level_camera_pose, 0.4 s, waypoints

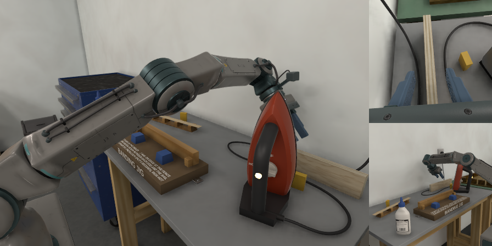R 314 256 573, 41 73 -55, -80 -1 -60, 46. Base. Camera 364, -1 34 94, 100 2 0
R579564393541573445420499440046 B500500500

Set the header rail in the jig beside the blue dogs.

R581576390541573445420500440046
